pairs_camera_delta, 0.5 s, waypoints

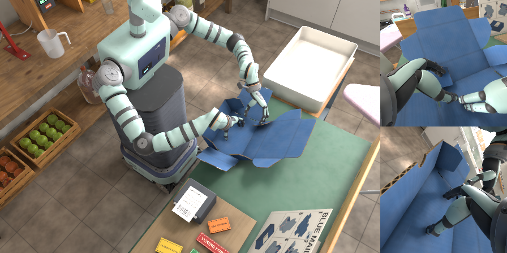R 192 22 1392, 23 66 72, 69 -63 37, 81, tips 14 -8 102, 17 84 105, 4 90 105. L 274 -37 1366, -30 86 42, -87 -42 25, 57, tips 13 -4 104, 18 -74 105, 4 -74 105. Base. Camera 1175, -6 -57 -82

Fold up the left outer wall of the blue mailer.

R: position x=+2 y=+10 z=+9 rotation rx=-0.9 ry=-0.4 rz=+1.1 grip=-13 thumb thumb_x=+3 thumb_y=+2 thumb_z=+0 index index_x=-1 index_y=-10 index_z=+2 middle middle_x=+1 middle_y=+1 middle_z=+0 | L: position x=+19 y=-56 z=+25 rotation rx=-0.1 ry=+0.0 rz=-0.1 grip=-1 thumb thumb_x=+0 thumb_y=+0 thumb_z=+0 index index_x=+0 index_y=-1 index_z=+0 middle middle_x=+0 middle_y=+1 middle_z=+0 | base forward=+0 left=+0 turn_left=+0.0
